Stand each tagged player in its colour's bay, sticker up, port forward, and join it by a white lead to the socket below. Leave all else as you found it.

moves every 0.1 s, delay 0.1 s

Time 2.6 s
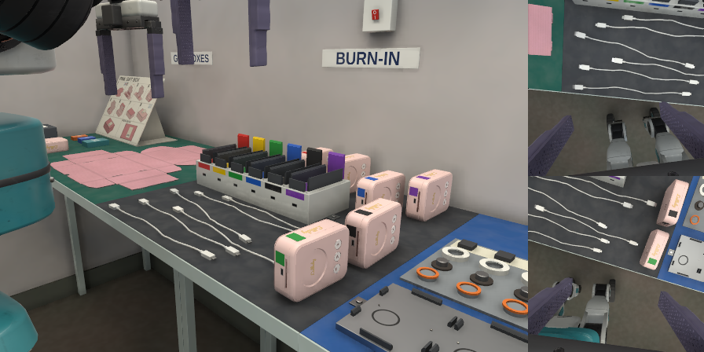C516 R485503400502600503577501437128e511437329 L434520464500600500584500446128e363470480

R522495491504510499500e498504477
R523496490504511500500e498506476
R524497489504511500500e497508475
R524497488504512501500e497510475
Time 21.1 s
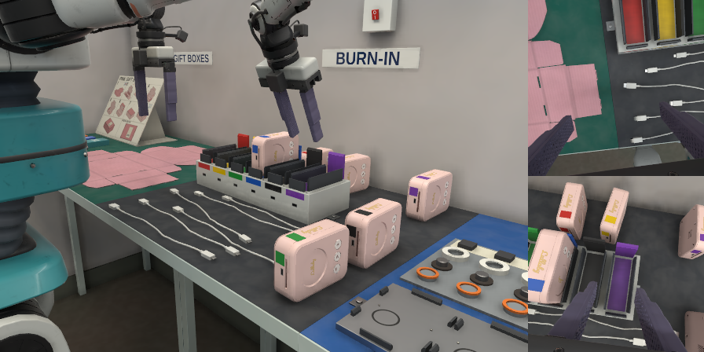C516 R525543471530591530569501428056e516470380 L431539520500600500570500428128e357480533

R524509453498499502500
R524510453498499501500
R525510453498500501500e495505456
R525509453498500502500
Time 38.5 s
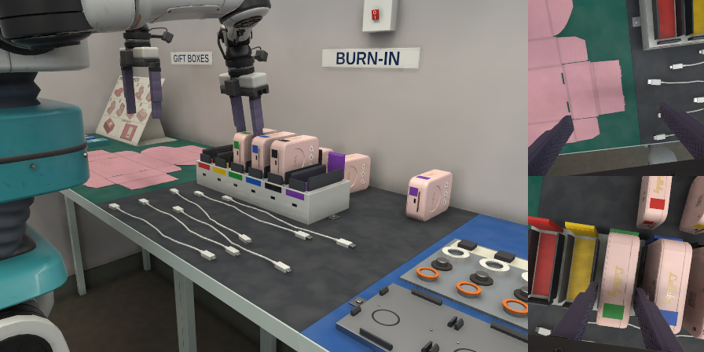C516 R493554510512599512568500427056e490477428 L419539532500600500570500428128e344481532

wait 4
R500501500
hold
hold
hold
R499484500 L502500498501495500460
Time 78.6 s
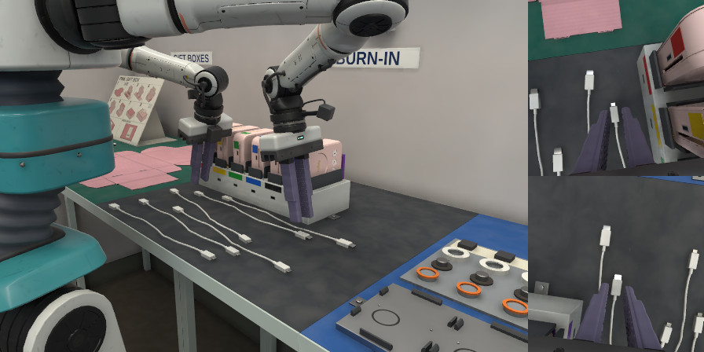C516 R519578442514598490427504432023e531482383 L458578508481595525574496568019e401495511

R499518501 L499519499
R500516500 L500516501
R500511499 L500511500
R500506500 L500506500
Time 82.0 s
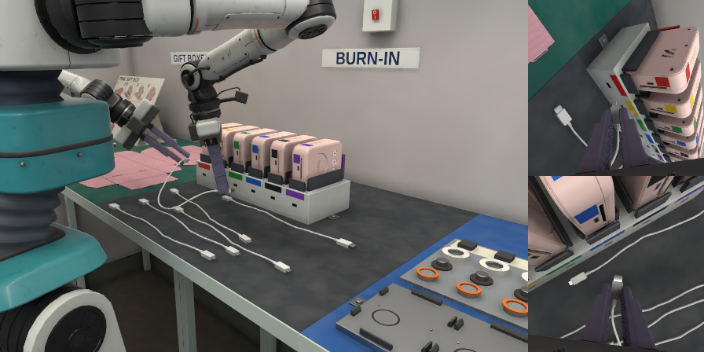C516 R475576483517598505511503401015e517481433 L449565516579561505560422516012e328497526

R474499530501485500500 L494494504499511486500
R474499528501485500500 L494493505499511485500
R478500525501485500500 L494492505499511485500e504484504
R483502522500485501500 L494493504499512486500e508488505
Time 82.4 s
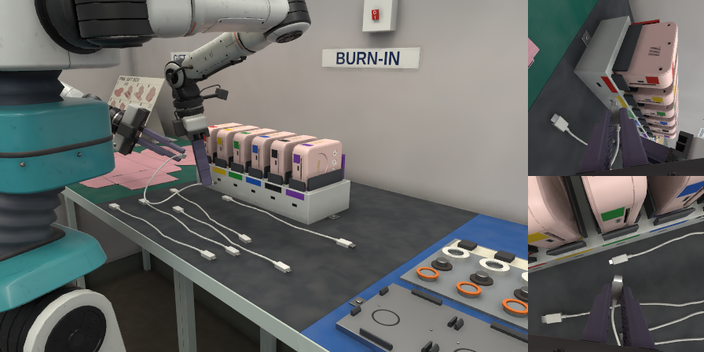C516 R464576496515598508533503406015e508482444 L446563518590543490544411508012e321495523

R490502518500486501500 L494492504499512486500e509496504
R495503514501486500500 L493493502499512486500
R499505510501485500500 L493494503499512486500
R503505507501485500500 L493494503499512487500
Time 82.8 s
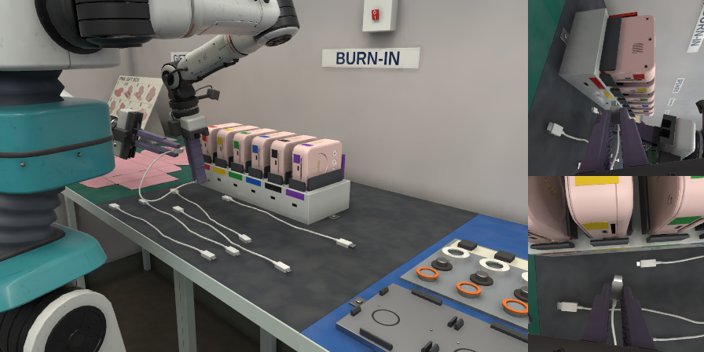C516 R460577503513598512553503416015e504483449 L442560520593523473525403503012e325493525

R508505507500488500500 L492493503499512487500
R509504508500490500500 L492493502499512486500
R509502509 L493494502499510487500
R509501508500498500500 L494495502500508490500
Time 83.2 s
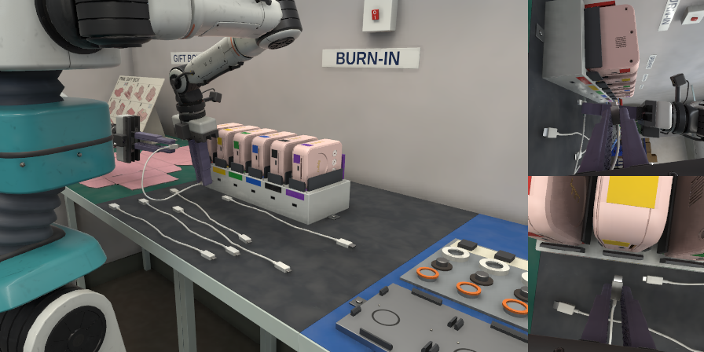C516 R463579506510598514567503426015e505485448 L439558521590504456506400501012e332499526

R506500505 L496497501500505494500
hold
hold
hold
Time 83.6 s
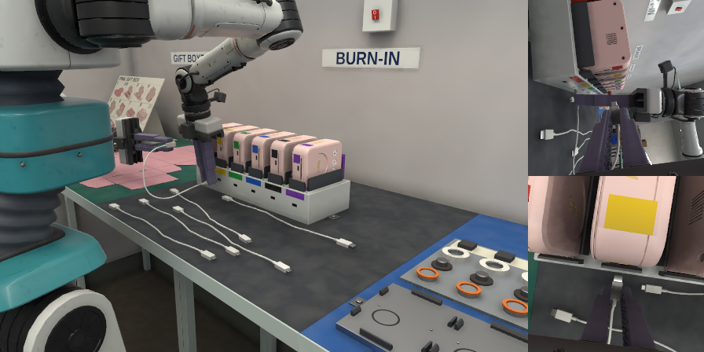C516 R465579508510599514568503427015e505485447 L438557522587498451498400502012e336503526

R502499501
R503499502
R504500503
R504500504
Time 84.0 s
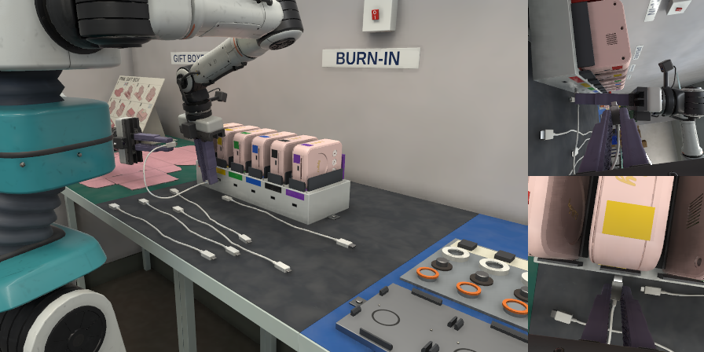C516 R466579509510598514568503427015e505485447 L438557522587498451498400502012e336503526

R505500504
R506500505
R508500507 L500500500
R510500509501501499500
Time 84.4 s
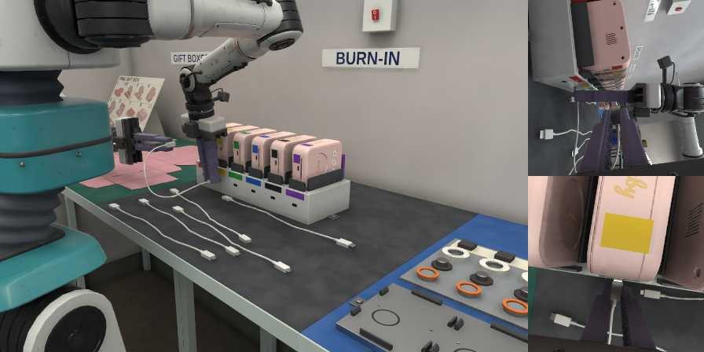C516 R467579510509599513568503427015e505485447 L437556522587498451498400501012e336503526

R512500511
R513500512
R512500511
hold
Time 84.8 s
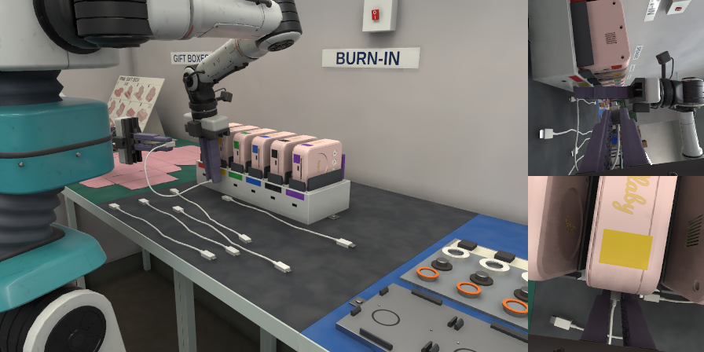C516 R468579511508599512568503427015e505486447 L437556521587498451498400501012e336503526

hold
R506501506
R502501502
R501500501
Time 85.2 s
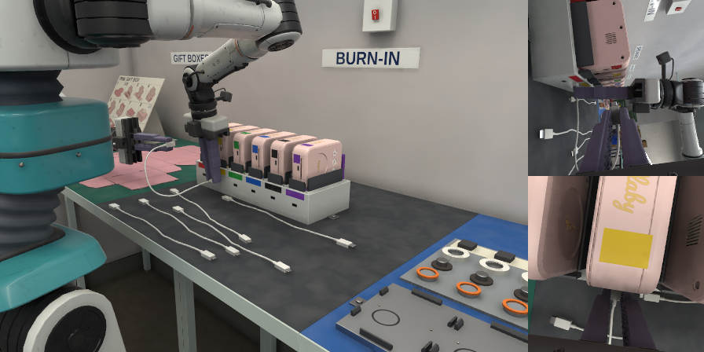C516 R468579511509599513568503427015e505486447 L437556522587498451498400501012e336503526

R500500500501500499511
R500500500
hold
hold
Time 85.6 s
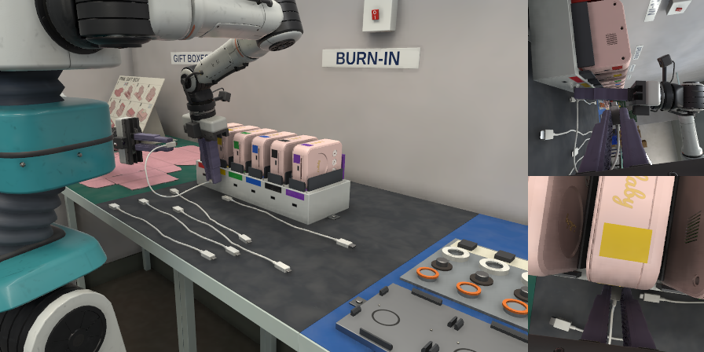C516 R468579511510598514568503427015e505485447 L438557522587498451498400502012e336503527

hold
hold
R499498499500500500524
R498485498
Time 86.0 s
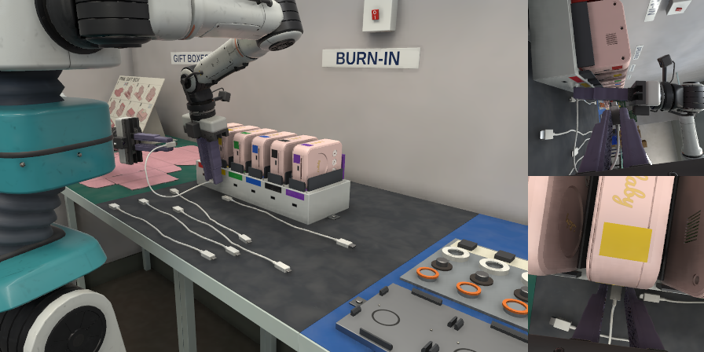C516 R468579511511598514568503427036e505485447 L438557522587498451498400502012e336503526

R498470497 L502500499
R497458495 L513501492
R497452493e504472493 L527502483
R498450492e503470492 L537503477
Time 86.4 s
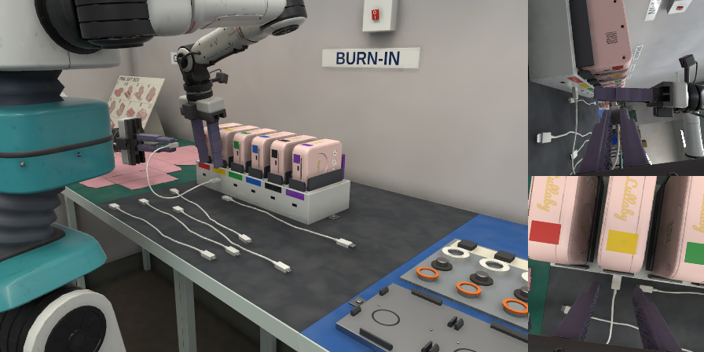C516 R467564509510598514568504427050e507479445 L441557519587498451498400502012e337504527

R499450491e503471490 L542503476
R500450489 L544503480499500500500
R501452487 L543503487
R503460486 L533502498
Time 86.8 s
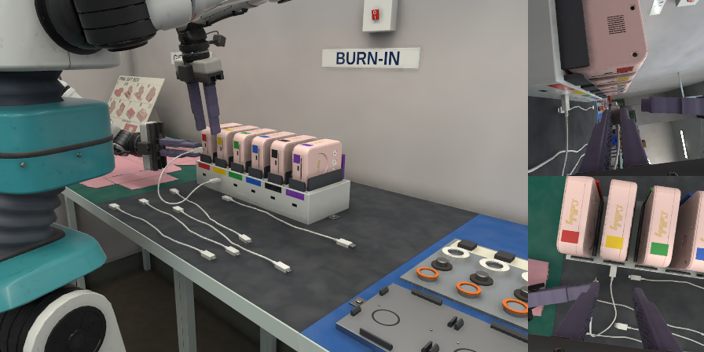C516 R466542505510598515568504427050e509466441 L460558510587497450498400503012e348508527

R504470487 L521501506
R502484492 L509500506
R500495497 L503500503
L500500501
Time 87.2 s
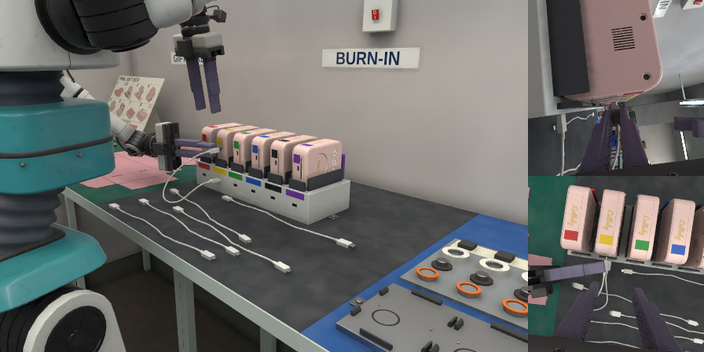C516 R467531500510598514568504427050e511460435 L468558511587497450498400503012e357510526

hold
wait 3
L500499502501499500500
L501499503
L503500504
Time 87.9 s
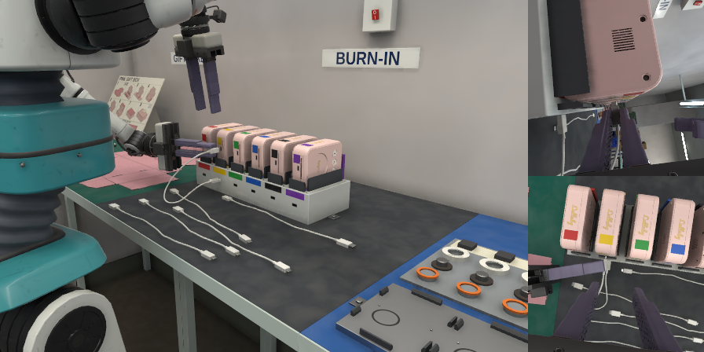C516 R467531500510598514568503427050e511460435 L468558512587497451498400502012e356510526

L504500504
L505500505
L506500508
L508500510
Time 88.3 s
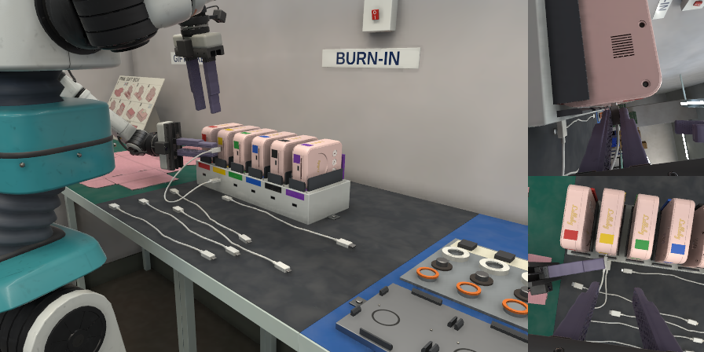C516 R467531500510598514568503427050e511460435 L469558512587497450498400502012e358510526

L510500512
L511500513
L509500511
L509500511500496501500
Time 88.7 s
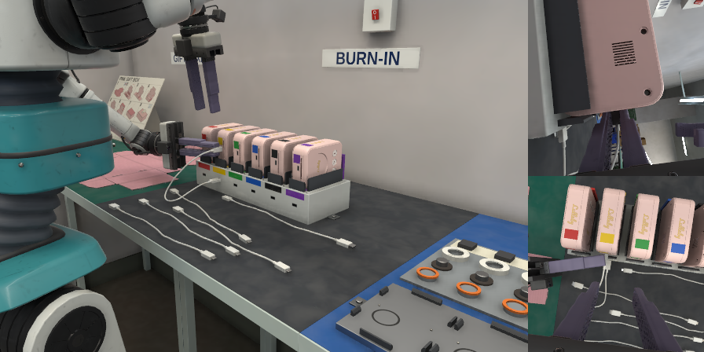C516 R467531500511598514568503427050e511460435 L470558513586497448498400502012e361511525

hold
hold
L506500506
L502500501
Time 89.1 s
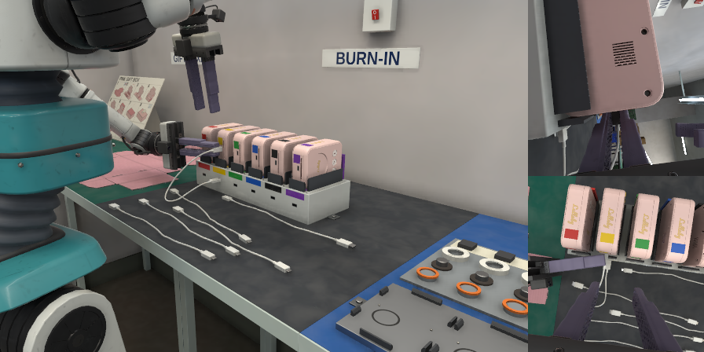C516 R467531500511598514568503427050e511460435 L470558513585497448498400502012e361511525

L501499500
L500500499500499500511
hold
hold
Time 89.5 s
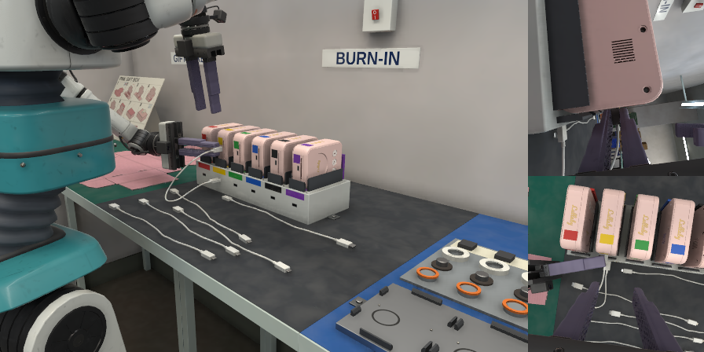C516 R467531500510598514568503427050e511460435 L470558513587498451498400502012e359510526

hold
L499500500
hold
hold
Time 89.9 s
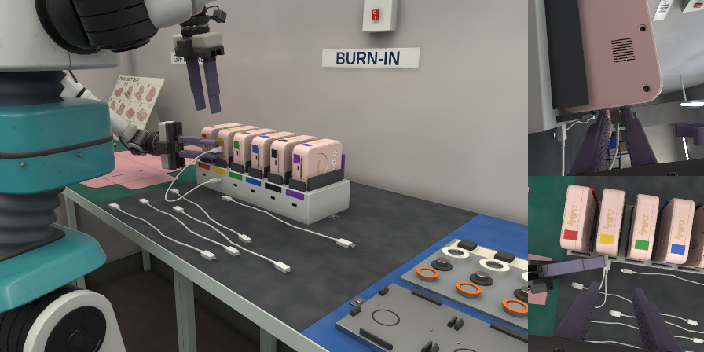C516 R467531500510598514568503427050e511460435 L470558513587497451498400502023e358510526

hold
R508501497500506500472 L488500506
R517502494500511500500 L476500513500499501496
R523502492499515500500 L471500516500497503500
R525502490499517500500 L474499513500495505500
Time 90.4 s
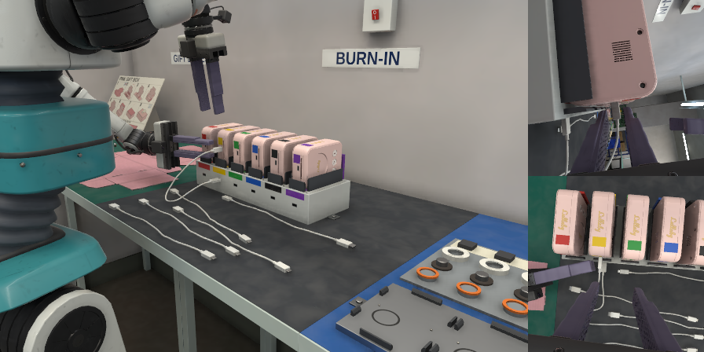C516 R470532499511598513563503423050e512460433 L466558515587498451499400502023e354509526

R527503490499518499500 L483498507501492508500
R527504490499518499500 L492496502501489511500
R527503490500517500500 L496495499501487512500
R526503490500517500500e507499487 L496495498501487512500
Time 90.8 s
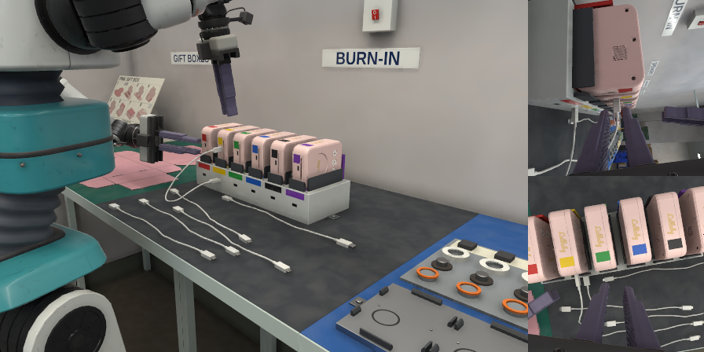C516 R482533494515599508538502408022e516461428 L457557519592509463511401502019e341501528

R526503490499518499500 L496495498501488513500
R526503490499518499500 L495495499502488513500
R526503490499518500500 L495495498502487513500
R527503490500518500500 L495496497502487513500
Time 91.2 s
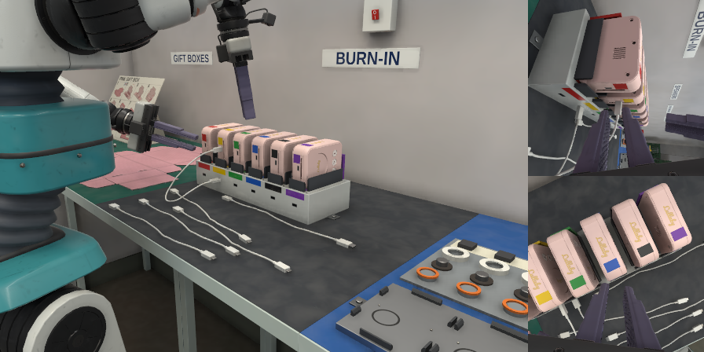C516 R494534490517599503513501401022e519461423 L455555519594528482529404503019e329495526

R526503490500517500500 L493496496502488513500
R526504490499517500500 L492496497502489513500
R526504490499518499500 L491495499502488514500e495516494
R525503490499517499500 L492494500502488514500e504510499
